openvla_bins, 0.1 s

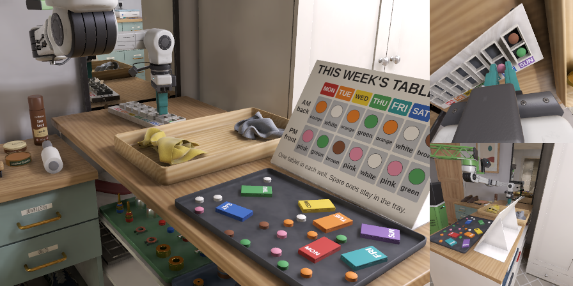R -174 -110 1479, 0 94 34, 33 32 -89, 17. Base. Camera 464, 0 -94 -34

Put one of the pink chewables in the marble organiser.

128 128 128 128 128 128 1 128 128 128
